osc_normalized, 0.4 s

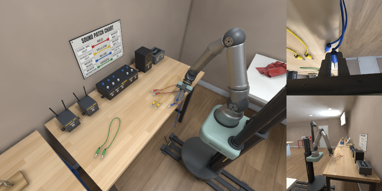R 376 77 51, -2 72 -69, -100 -3 -1, 12. Base. Camera 130 800 878, 42 -52 -74, -77 -63 1

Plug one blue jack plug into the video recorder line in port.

[0.050, -0.050, 0.115, 0.000, 0.000, 0.000, 1.00, 0.000, 0.000, 0.000]
